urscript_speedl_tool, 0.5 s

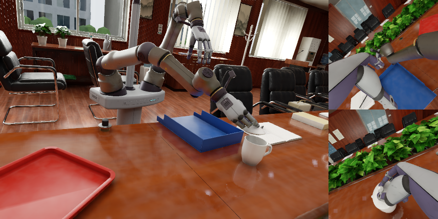R 370 261 728, 82 56 11, 5 13 -99, 0, tips 16 35 136, 24 64 138, 5 32 79, -11 28 70. L 158 83 1022, 0 100 0, -37 0 93, 106, tips 17 12 136, 28 -115 137, 5 -116 138, -18 -116 134. Camera 421, 5 33 94, 99 -14 0

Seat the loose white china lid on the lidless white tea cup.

speedl(in_tool([0.001, 0.004, 0.044, -0.21, 0.04, 0.14]), a=5) # right
rq_move(255) # right
set_thumb([0.000, 0.000, 0.000]) # right
set_index([0.000, 0.000, 0.000]) # right
set_middle([0.000, 0.000, 0.000]) # right
set_ring([0.000, 0.000, 0.000]) # right
speedl(in_tool([0.000, 0.000, 0.000, 0.00, 0.00, 0.00]), a=5) # left
rq_move(0) # left
set_thumb([0.000, 0.000, 0.000]) # left
set_index([0.000, 0.000, 0.000]) # left
set_middle([0.000, 0.000, 0.000]) # left
set_ring([0.000, 0.000, 0.000]) # left
